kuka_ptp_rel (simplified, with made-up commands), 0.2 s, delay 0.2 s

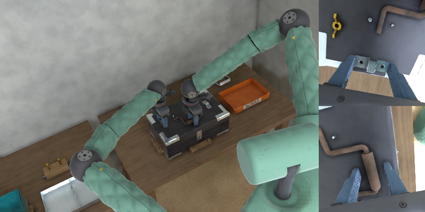R joints -54 139 36 115 106 -55 -21, 706 -262 155, 0 0 -100, -97 22 0, 42. L joints 94 13 -99 86 -86 82 150, 797 -141 176, 0 0 -100, -97 23 0, 59. Torso joints 672. Base. Camera -159 486 1413, 59 -39 -70, -64 -76 -12

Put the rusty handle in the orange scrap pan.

R: PTP_REL {A1 0.06, A2 -0.10, A3 -0.02, A4 0.07, A5 0.02, A6 -0.03, A7 -0.06}
R: GRIP(2.4)
L: GRIP(49.4)
